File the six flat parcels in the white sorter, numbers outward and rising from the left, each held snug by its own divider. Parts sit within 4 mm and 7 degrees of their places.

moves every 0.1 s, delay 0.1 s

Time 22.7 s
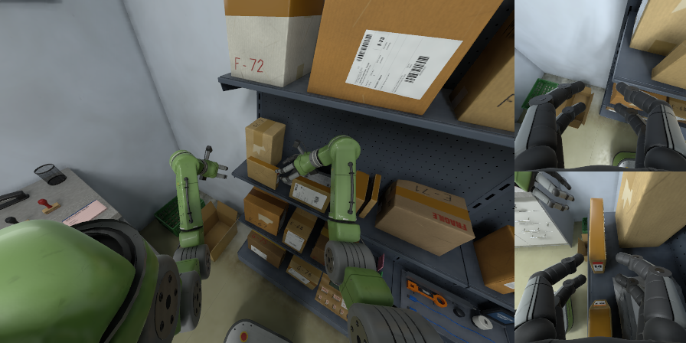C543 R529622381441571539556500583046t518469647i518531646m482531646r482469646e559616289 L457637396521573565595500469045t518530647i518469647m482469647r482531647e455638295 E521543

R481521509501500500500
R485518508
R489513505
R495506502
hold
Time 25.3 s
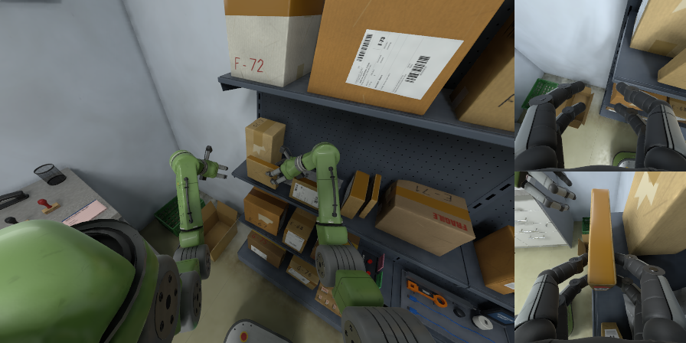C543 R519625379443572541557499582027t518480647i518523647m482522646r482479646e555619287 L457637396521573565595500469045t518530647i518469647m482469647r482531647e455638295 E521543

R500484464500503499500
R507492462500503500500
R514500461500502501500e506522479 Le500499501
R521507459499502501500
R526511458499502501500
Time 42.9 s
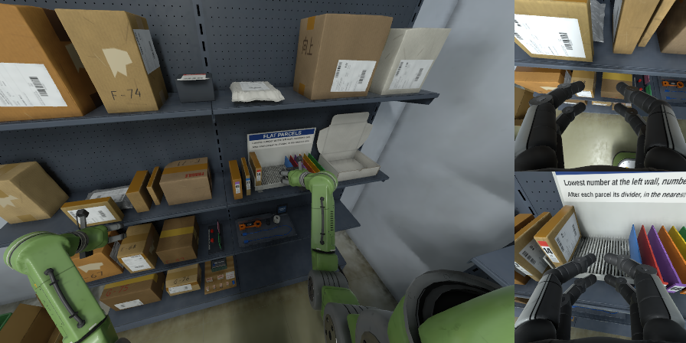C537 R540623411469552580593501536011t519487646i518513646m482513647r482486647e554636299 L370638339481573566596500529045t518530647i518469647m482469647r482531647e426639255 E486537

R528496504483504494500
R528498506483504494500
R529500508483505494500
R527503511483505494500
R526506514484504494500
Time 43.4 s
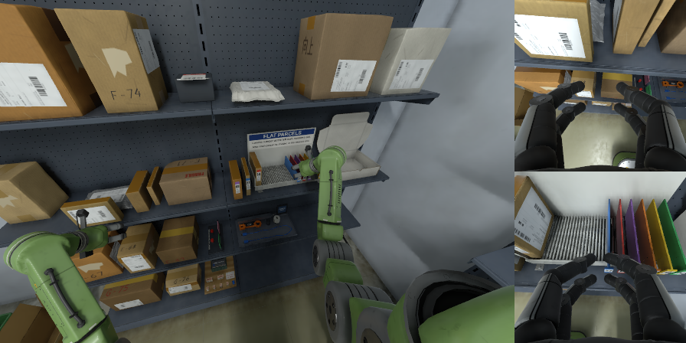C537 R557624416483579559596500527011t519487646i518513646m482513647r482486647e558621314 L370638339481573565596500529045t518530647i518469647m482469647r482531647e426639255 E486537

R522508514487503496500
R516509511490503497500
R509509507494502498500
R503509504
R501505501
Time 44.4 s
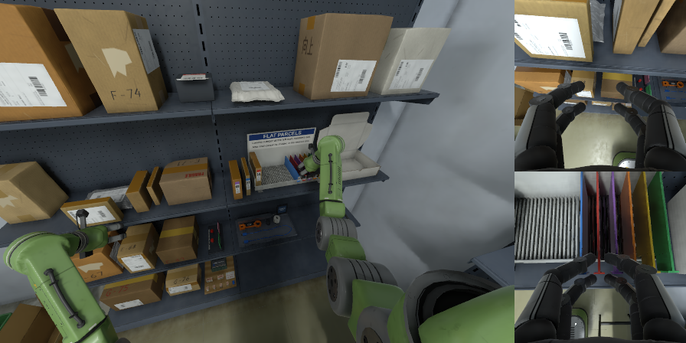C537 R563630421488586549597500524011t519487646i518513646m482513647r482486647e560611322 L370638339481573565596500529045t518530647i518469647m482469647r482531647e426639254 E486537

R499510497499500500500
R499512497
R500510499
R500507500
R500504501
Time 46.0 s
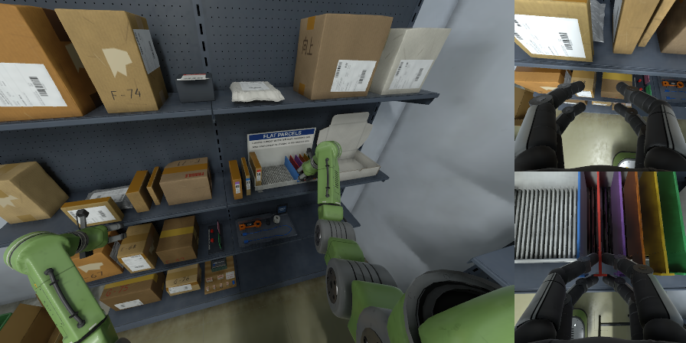C537 R562636421488587549597500524000t519492646i518508646m482511646r482490646e560613321 L371638339481573565596500529045t518530647i518469647m482469647r482531647e426639255 E486537

Rt500525484i500466476m500461474
hold
Rt500524485
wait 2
R500492498
R501483497
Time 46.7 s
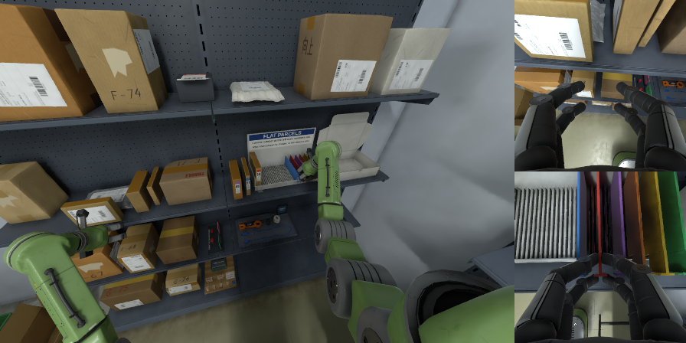C537 R562636421488587548597500524000t519493646i518507645m482510646r482490647e560613321 L370638339481573565596500529045t518530647i518469647m482469647r482531647e426639255 E486537

R501471496t500519489i500473484m500468481r500533481
R501464494502500500500t500516491i500476486m500470483r500530483
R501462494503500500500t500519489i500472483m500467480r500533480
R500466494503500500500t500522487i500469480m500464477r500536477
R496474494t500524485i500466477m500461474r500539473
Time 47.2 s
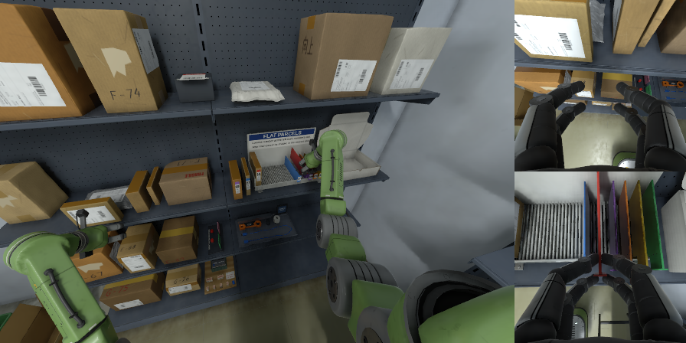C537 R563618419488585551597499524000t518493646i518507645m482510647r482490647e560608323 L371638339481573565596500529045t518530647i518469647m482469647r482531647e426639255 E486537

R490484495501500500500
R481492494m500461473
R471498492
R461503489
R455507488
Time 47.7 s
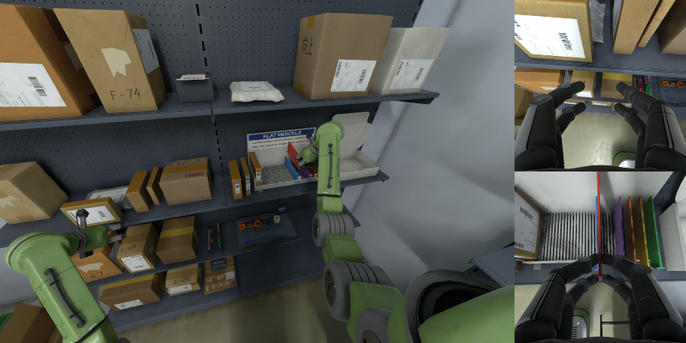C537 R553615416489585552597499524000t518493646i518507645m482510647r482490647e554609322 L370638339481573565596500529045t518530647i518469647m482469647r482531647e426639254 E486537

R453512488
R453516488
R453518488
R454519489t500521487i500469480m500464476r500537476
R459517490t500516491i500476486m500470483r500530483
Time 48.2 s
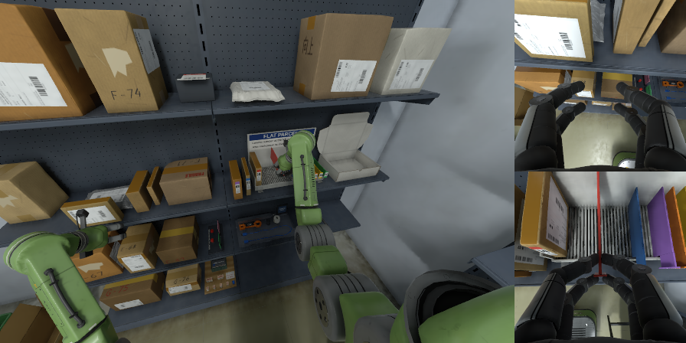C537 R525624410489585552597498524000t518493646i518507645m482510647r482490647e541617316 L371638339481573565596500529045t518530647i518469647m482469647r482531647e426639255 E486537

R464514491
R473510493e486509496 Le500499501
R483506495
R492502497
hold
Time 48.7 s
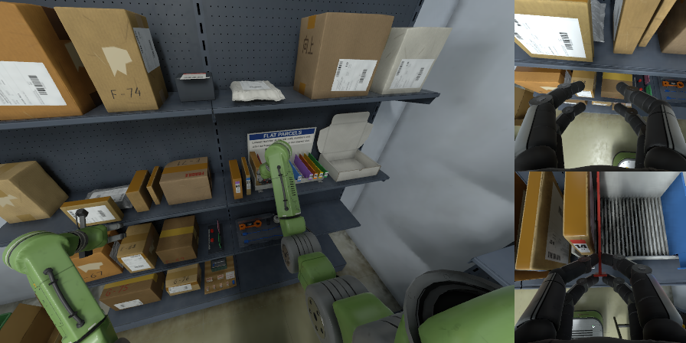C537 R513628407489585552597498524000t518493646i518507645m482510647r482490647e535620313 L371637339481573565596500529045t518530647i518469647m482469647r482531647e426638255 E486537

hold
hold
R501500500
R500502501501500501500
R500503502
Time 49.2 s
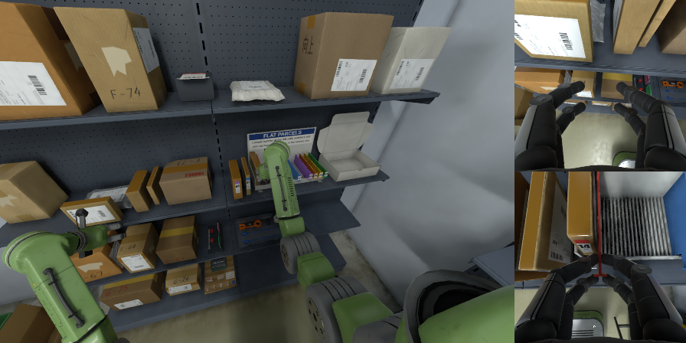C537 R512629407488585552597499524000t518493646i518507645m482510647r482490647e535620313 L371637339481573565596500529045t518530647i518469647m482469647r482531647e426638254 E486537

R500503501
R501503500
R501505500r500531482
R501506500500499500500t500518490i500474485m500469481r500532480
R500506500499499500500t500520488i500471482m500465478r500535477
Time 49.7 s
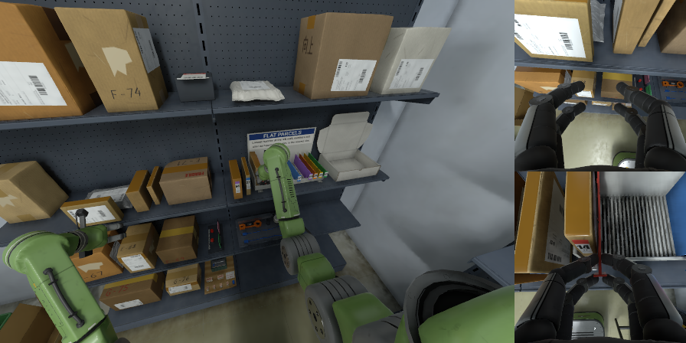C537 R512631408488584552597499524000t518493646i518507645m482510647r482490647e535621313 L371637339481573566596500529045t518530647i518469647m482469647r482531647e426638255 E486537

R500506500t500518490i500474485m500468481r500532480
R501505500499500500500t500517491i500475486m500469482r500532481
R501505500498500499500t500518490i500473484m500467480r500533479
R501505501497500499500t500516491i500476486m500470482r500531482
R501504500t500517490i500474485m500468481r500533480
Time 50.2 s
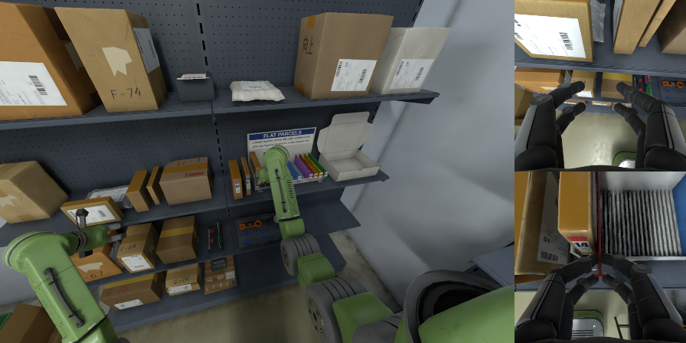C537 R512635408488587549597499525000t518493646i518507645m482510647r482490647e535620313 L371637339481573565596500529045t518530647i518469647m482469647r482531647e426638255 E486537

R501502499499500500500
Rt500520489i500471482m500465478r500536477
Rt500523486i500467478m500463475r500538475
Rt500521487i500471481m500466478r500535478
Rt500513493i500481490m500478489r500523489
Rt500502499i500497499m500496499r500504499
Rt500499500i500501500m500501500r500499500
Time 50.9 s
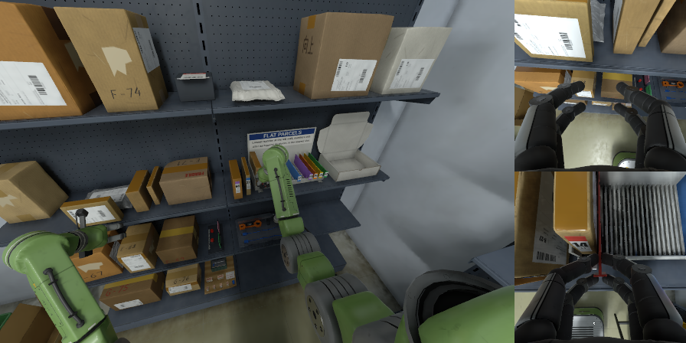C537 R512635408489587548597499525000t518492646i518507645m482510647r482490647e535620314 L371637339481573565596500529045t518530647i518469647m482469647r482531647e426638255 E486537

Rt500499500i500501500m500502500r500498500
Rt500499500i500502500m500503500r500497500
Rt500498500i500502500m500504500r500496500
Rt500497500i500503500
Ri500502500
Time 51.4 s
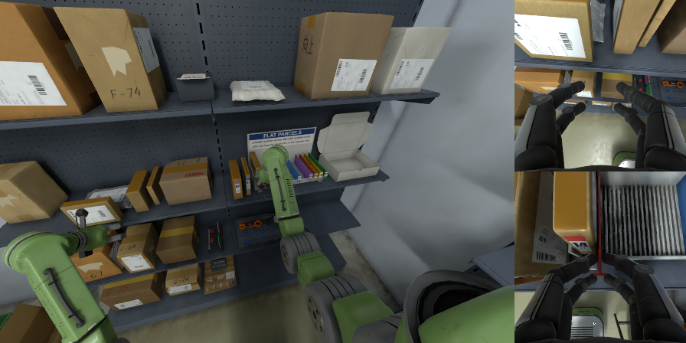C537 R512636408489587548597499525006t518489646i518511646m482514647r482486647e535620313 L371637339481573565596500529045t518530647i518469647m482469647r482531647e426638254 E486537

R501499499t500498500i500502500
Ri500502501
Rt500498501
hold
Rt500499500i500501500
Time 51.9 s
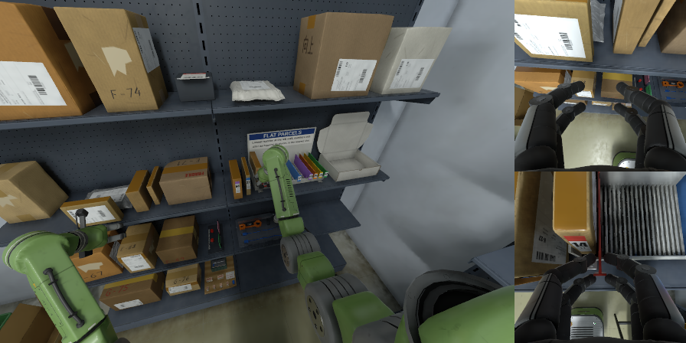C537 R512636408489587548597499525011t518486647i518513647m482514647r482485647e535620313 L371637339481573565596500529045t518530647i518469647m482469647r482531647e426638254 E486537

Rr500501500
hold
hold
hold
hold
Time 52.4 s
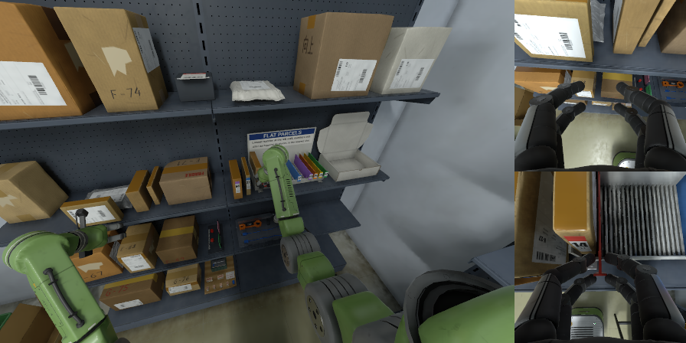C537 R512635408489587548597499525012t518486646i518514647m482514647r482486647e535620313 L371637339481573565596500529045t518530647i518469647m482469647r482531647e426638254 E486537

R502491496 L494493502501498500500t500502500i500498500m500498500r500502500
R503483491 L486487506502496501500t500505500i500495500m500495500r500505500
R504481485 L478480509503494501500
R504484481t500497500i500503500m500502500r500497500 L472475511504492501500
R503488484500499499500t500491500i500509500m500508500r500491500 L467470513505491502500
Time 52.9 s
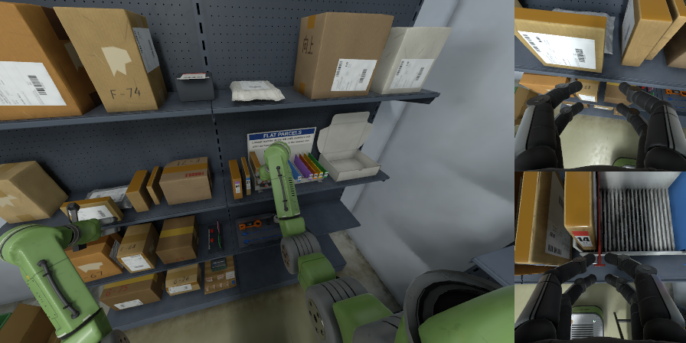C537 R513629403489587548597499525013t518485646i518515647m482515647r482486647e535620312 L361630343475570566593499536054t518535647i518465647m482465647r482535647e421633259 E486537

R501492489499497498500t500487500i500514500m500513500r500486500 L465469514505491502500
R500495492499495498500t500484500i500517500m500517500r500483500 L464469514505491502500
R499495494500494497500t500483500i500518500m500518500r500482500 L464469514505490503500
R498496495500493497500t500483500i500518500m500519500r500482499 L464472514504490503500
R497495495500492496500t500483500i500518500m500519500r500481499 L464475515504490503500
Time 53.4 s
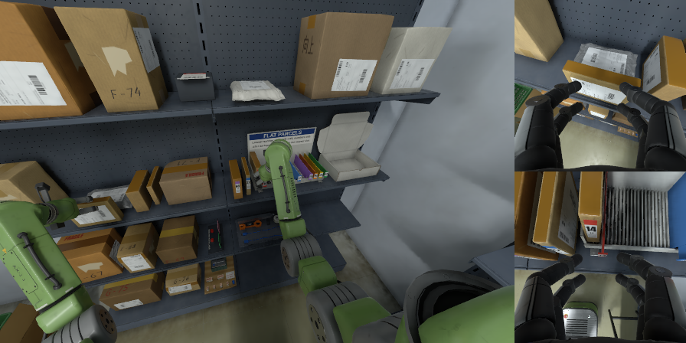C537 R513626399488587547594495533060t518461647i518538647m482537647r482463647e535620311 L341614351461564566586499552055t518535647i518465647m482465647r482535647e410622268 E486537

R496494496501490496500t500482500i500519500m500519500r500481500 L465483517504491504500
R495493496501489495500t500486500i500515500m500515500r500485500 L469489518504492504500
R495494496501488495500 L477494515503494503500
R495495496501488495500m500504499 L486496510502496502500
R495495496501489495500 L494498504
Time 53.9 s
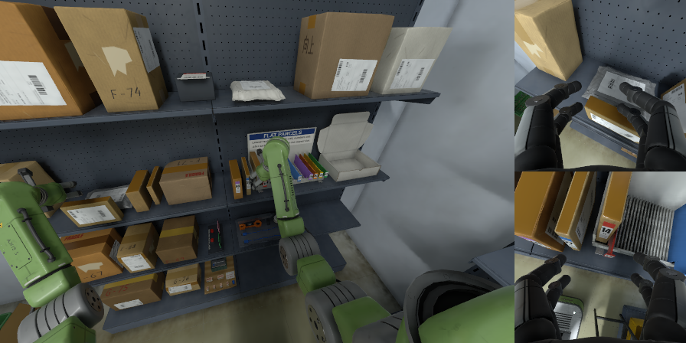C537 R509623397487588546583485553099t518442647i518558647m482558647r482442647e533618312 L325609360450559564578499562055t518535647i518465647m482465647r482535647e404613274 E486537

R495494497501489495500 L500498501501499501500
R495494497500489495500
R494495498501489495500 L502499499
R494495498501489495500
R494495499501488495500
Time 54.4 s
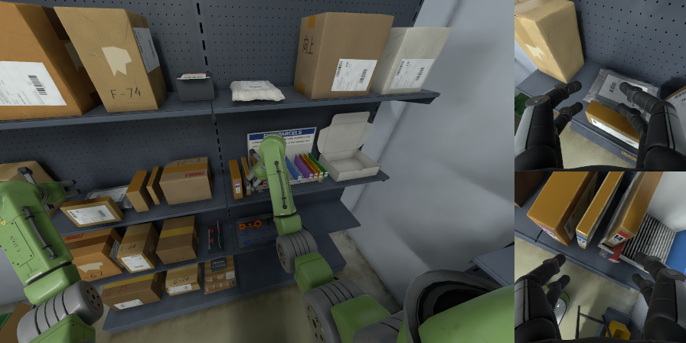C537 R505620396486588545568476569100t518442647i518558647m482558646r482442647e531616313 L325609360449558564578499562055t518535647i518465647m482465647r482535647e404613274 E486537

R494495499501488495500
R494496499501489494500
R494496499502489494500
R494496498502489495500
R494496498502489495500
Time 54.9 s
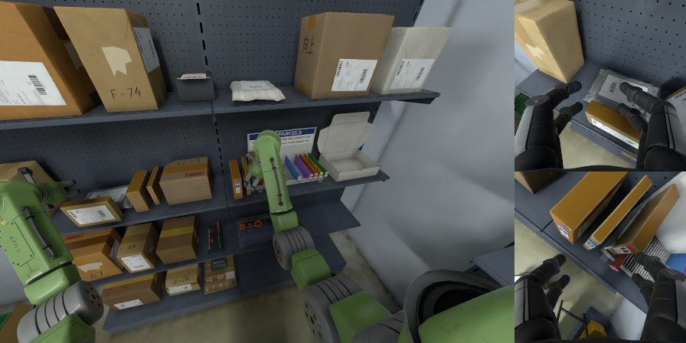C537 R502618396486589544551468580100t518442647i518558647m482558646r482442647e529614314 L325609360449558564578499562055t518535647i518465647m482465647r482535647e404613274 E486537

R495496499502489494500
R495497500502489494500
R494497500502490494500
R494497500502490494500
R494497500502489494500
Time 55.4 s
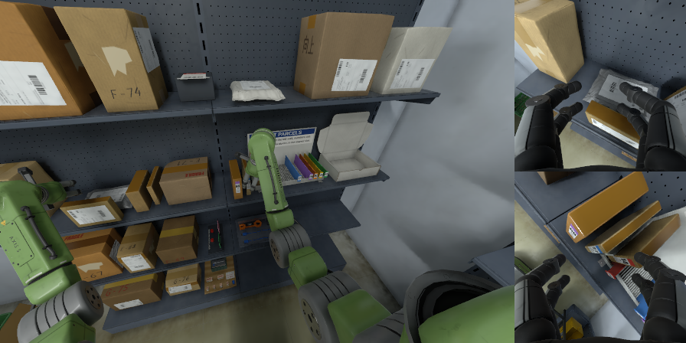C537 R498617397487589545530461587100t518442647i518558647m482558646r482442647e526613315 L325609360449558564578499562055t518535647i518465647m482465647r482535647e404613274 E486537

R494496500503489494500
R494496501503490494500
R493497502503490494500
R493497503503489494500
R492497504504489494500
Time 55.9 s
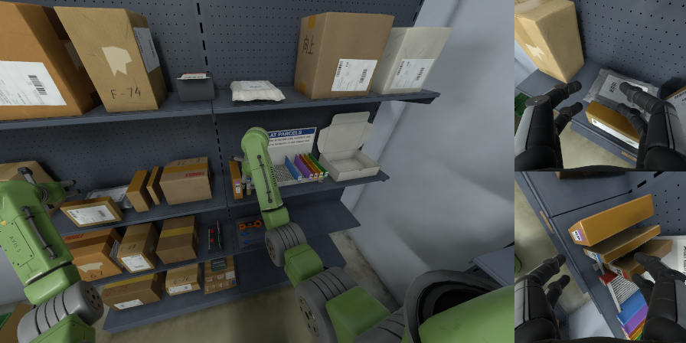C537 R493616399488587547505453588100t518442647i518558647m482558646r482442647e523612315 L325609360449558564578499562055t518535647i518465647m482465647r482535647e404613274 E486537

R492498505504490494500
R492497505504491495500
R493498504503491495500
R495497504503492496500
R496498504503494497500
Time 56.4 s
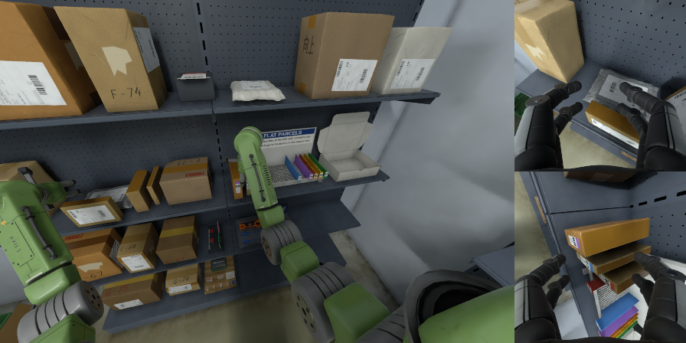C537 R489615402489586550487449585100t518442647i518558647m482558646r482442647e521610316 L325609360450558564578499562055t518535647i518465647m482465647r482535647e405613274 E486537

R496499502502495497500
R498499501502496498500
R499498500
hold
hold
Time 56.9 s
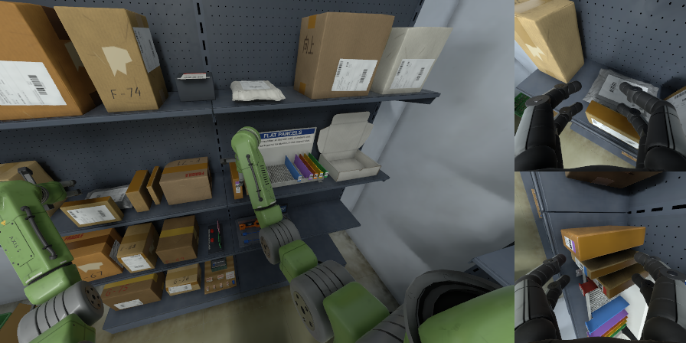C537 R487614403488585552481447583100t518442647i518558647m482558646r482442647e520610316 L325609360449558564578499562055t518535647i518465647m482465647r482535647e404613274 E486537

hold
hold
hold
L502498498
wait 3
B498498499
B494493497
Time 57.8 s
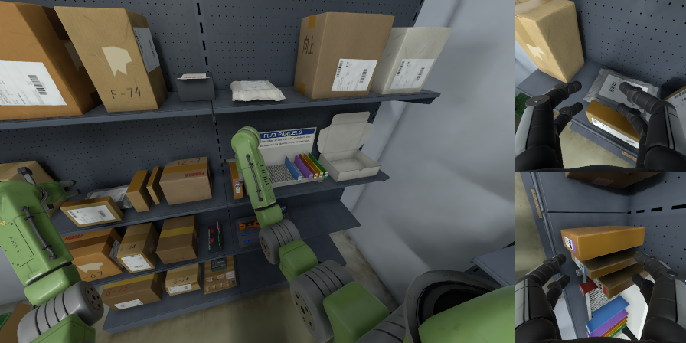C537 R487615403488585552481447583100t518442647i518558647m482558646r482442647e520610316 L325609360450558564578499562055t518535647i518465647m482465647r482535647e405613274 E486537

L503498498 B491489496
B493491497
L505495498500500501500
hold
hold
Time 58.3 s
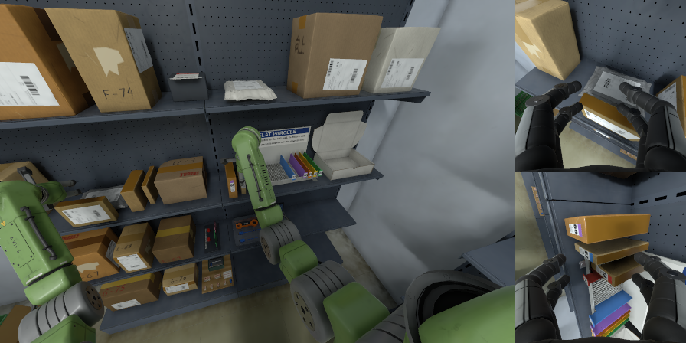C537 R486614403488584552481446582100t518442647i518558647m482558646r482442647e517610317 L325607360449558564578500562055t518535647i518465647m482465647r482535647e402613275 E486537

hold
hold
hold
L506495496
hold
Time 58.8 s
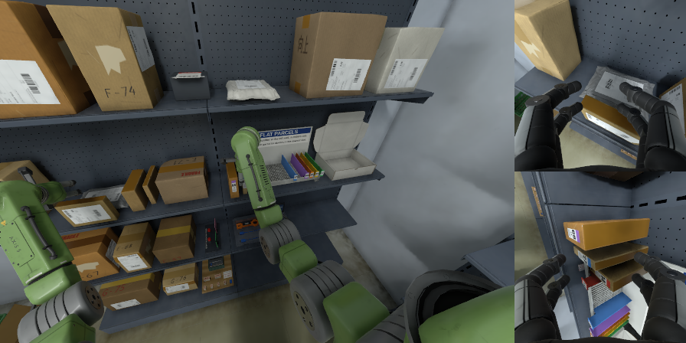C537 R487615403488585552481447583100t518442647i518558647m482558646r482442647e521610316 L326609359449558564578500562055t518535647i518465647m482465647r482535647e405613274 E486537

hold
R498506505
R497513511
R497516513
R499516512
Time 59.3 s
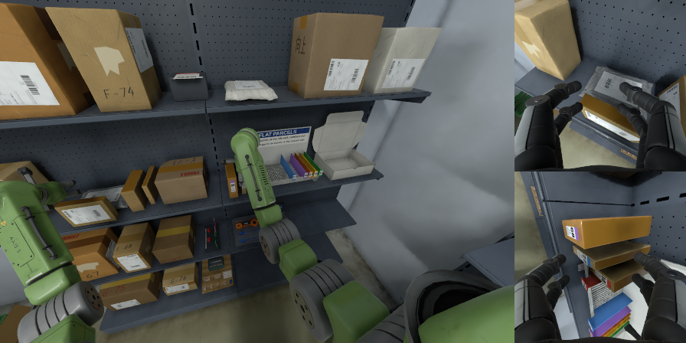C537 R486618406488585551481447583100t518442647i518558647m482558646r482442647e520610317 L325609360449558564578500562055t518535647i518465647m482465647r482535647e405613274 E486537

R500514512
R500515510
R500514506
R500512501
R501511498
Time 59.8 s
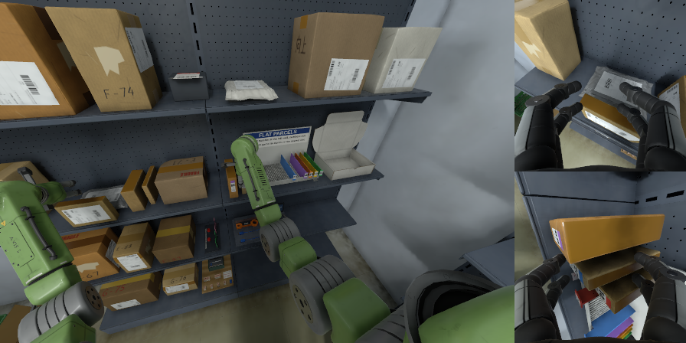C537 R485626412488585552481447583100t518442647i518558647m482558646r482442647e520611317 L325609359449558564578500562055t518535647i518465647m482465647r482535647e404613274 E486537

R501508495
R504504489
R506501482
R506499478m500499501
R506498477
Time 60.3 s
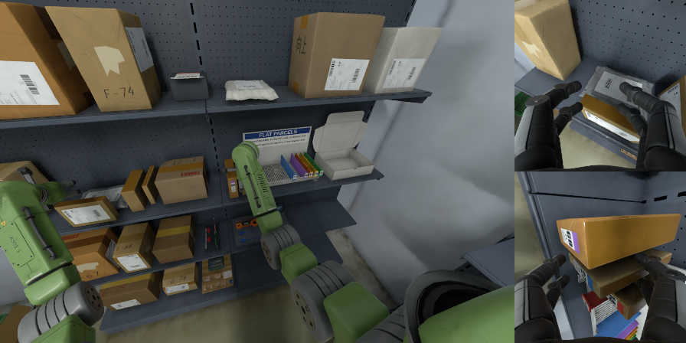C537 R486630406488585552481447582100t518442647i518558647m482559646r482442647e522617312 L325609359449558564578500562055t518535647i518465647m482465647r482535647e405613274 E486537

R505499479i500500499
R505499482m500499500
R504494489
R503489495
R502482497
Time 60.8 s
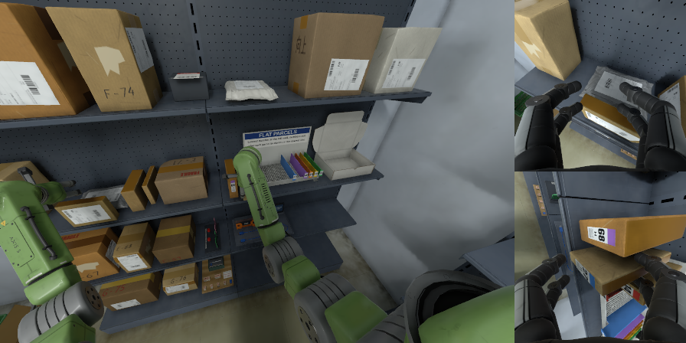C537 R488627398488585552481447582100t518442647i518558646m482557647r482442647e522620309 L325609360449558564578500562055t518535647i518465647m482465647r482535647e405613274 E486537

R502480495
R503481490
R505485486499502501500t500503500i500495501m500498500r500502500 L502498498
R505489488498504504500t500508500i500490501m500493500r500508500
R505493492498506506500t500512500i500487501m500489500r500512500
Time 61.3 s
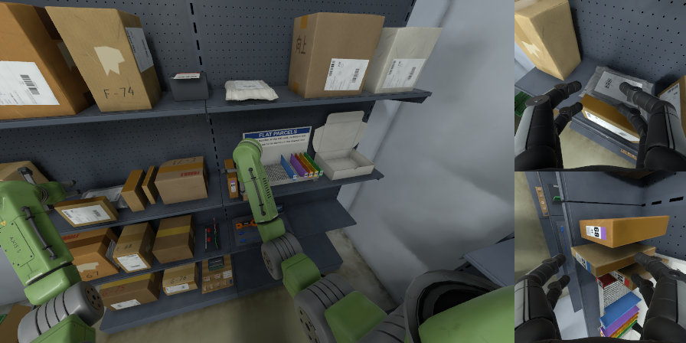C537 R489619393487585551485447584092t518445647i518554647m482555647r482445647e522618310 L325609359449558564578500562055t518535647i518465647m482465647r482535647e405613274 E486537

R505498494497508509500i500488500m500489500r500512500
R506499494497510511500t500506500i500489500m500489500r500512500
R506499494497511513500t500504500i500489500m500489500r500512500
R506500494498512514500t500505500i500488500m500488500r500512500
R505499493499513514500t500507500i500488500m500488500r500512500
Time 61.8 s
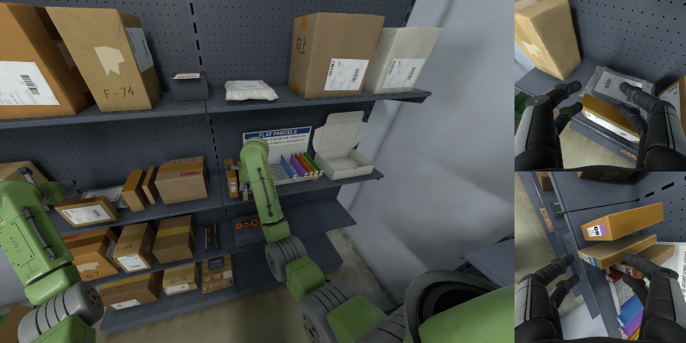C537 R491618391480584550508451587066t518456647i518538647m482539647r482462647e526620308 L325609359449558564578500562055t518535647i518465647m482465647r482535647e405613274 E486537

R505499492499513514500t500509500i500494500m500488500r500510500
R504499492499513514500t500512500i500494500m500494500r500505500
R504499493500513513500t500512500m500495500r500504500e505512494 Le500498501
R504499493500513513500t500506499i500487497m500488497r500512497
R503500492500513513500t500501500i500498500m500498500r500502500
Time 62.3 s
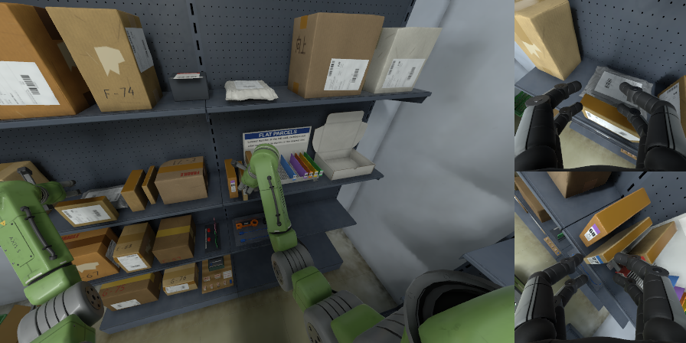C537 R492617388472579555541458581039t518472647i518527647m482527647r482473647e529625304 L325608360449558564578500562055t518535647i518465647m482465647r482535647e405613274 E486537

R503500492501513513500t500501500i500501500
R503500492502513513500
R502500492502514513500t500502500
R502500492502514513500m500501500
R503500493503514512500
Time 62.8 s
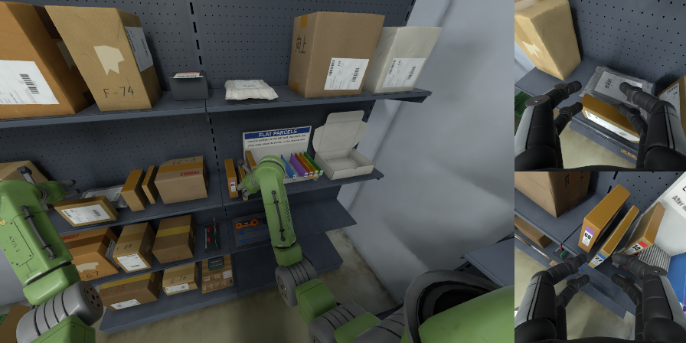C537 R493617384469570564569470566036t518474646i518525646m482525647r482475647e532632296 L325608360449558564578500562055t518535647i518465647m482465647r482535647e405613274 E486537

R503501494503514512500
R502502494503513512500
R501503495504514512500
R500503498504514512500
R498504501504514511500
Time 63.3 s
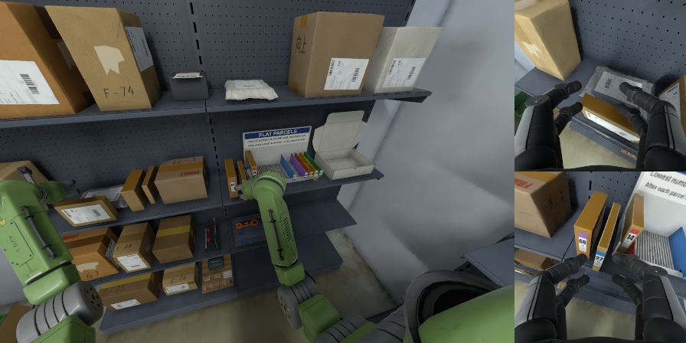C537 R493618382473558577590487542035t518474646i518526646m482526647r482475647e533638287 L325608360449558564578500562055t518535647i518465647m482465647r482535647e405613274 E486537

R496506505504513510500
R495507508504512510500
R496506507503509508500
R497504505502506505500
hold
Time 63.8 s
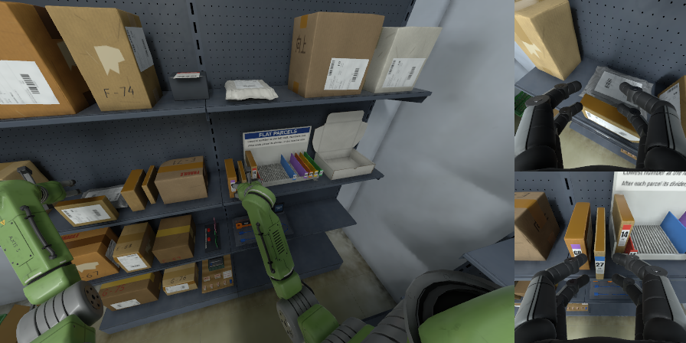C537 R491621386480551584597499523035t518474646i518526646m482526647r482475647e532641283 L325609360449558564578500562055t518535647i518465647m482465647r482535647e405613274 E486537

R501500500501501501500
hold
hold
R501502504t500502500i500498500m500498500r500501500e501495500
R501504508t500504499i500494499m500493498r500507498
